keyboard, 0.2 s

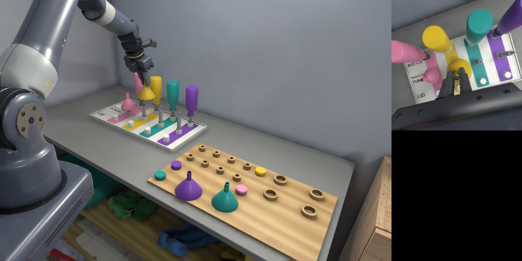R -192 366 1089, 21 94 28, 82 -1 -58, 13. Base. Camera 1326, 2 47 88, 100 -4 0

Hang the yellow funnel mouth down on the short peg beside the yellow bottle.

> a12 f8 w15 q2 x2
